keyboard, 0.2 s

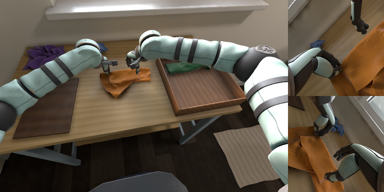R -30 439 437, 0 100 0, -60 0 80, 49, tips 12 9 104, 18 70 105, 3 70 106. L -156 472 434, 9 99 -7, 14 -8 -99, 0, tips 13 -37 102, 18 -48 104, 4 -46 103. Base. Camera 492, 4 84 54, 100 -5 0

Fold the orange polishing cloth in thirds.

R> a6 f1 s19 k2 q4 j2 x10 thumb -1 1 0 index 0 -4 0 middle 0 -4 1
